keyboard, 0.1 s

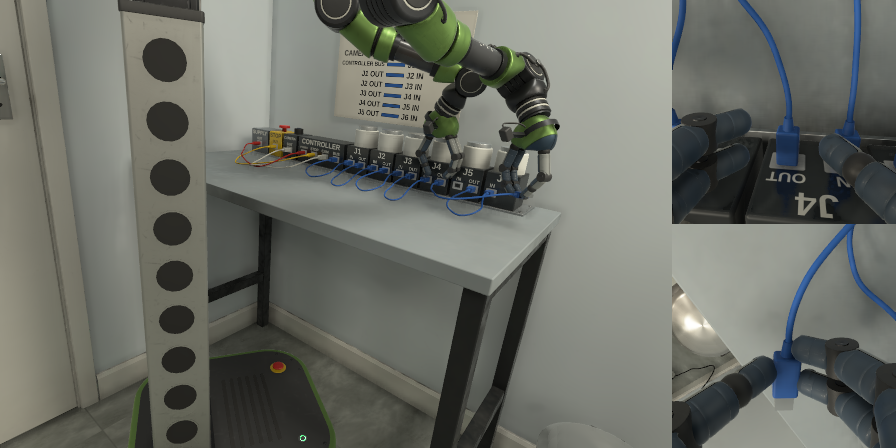R 403 163 807, 0 100 0, -43 0 90, 9, tips 0 -13 144, 12 13 146, -12 14 146. L 278 171 1003, 10 99 -3, -73 10 67, 40, tips 0 30 145, 12 -27 146, -12 -28 146. Base. Camera 1062, 3 32 95, 100 -8 0

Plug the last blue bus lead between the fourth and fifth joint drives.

R> a11 f1 w15 i1 q4 x9 L> a23 r1 w2 q5 z6 thumb 0 -1 0
